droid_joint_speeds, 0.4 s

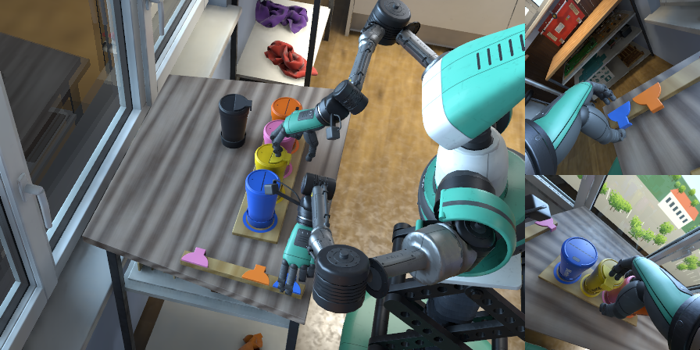R joints 118 41 -93 129 67 -87 89, 452 -51 169, 2 0 -100, 100 -1 2, 58, tips 15 10 124, 23 84 126, 6 84 125, -10 40 66, -21 39 59. L joints 116 44 -115 127 80 -111 166, 394 219 49, 0 6 -100, -7 -100 -6, 62, tips 15 -9 124, 24 -85 125, 6 -85 125, -10 -40 66, -21 -39 60. Torso joints 182. Base. Camera 312 1131 1333, 12 -68 -72, -97 -23 5

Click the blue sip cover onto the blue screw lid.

[0.08, -0.01, 0.09, -0.05, 0.14, -0.06, -0.06, 0.39, 0.000, 0.000, 0.000, 0.000, 0.000, 0.000, 0.000, 0.000, 0.000, 0.000, 0.000, 0.000, 0.000, 0.000, 0.000, -0.03, -0.03, -0.11, -0.02, -0.06, 0.12, 0.04, 0.53, 0.000, -0.026, 0.000, 0.000, 0.026, 0.000, 0.000, 0.025, 0.000, 0.000, 0.000, 0.000, 0.000, 0.000, 0.000, 0.000, 0.001, 0.000, -0.001]
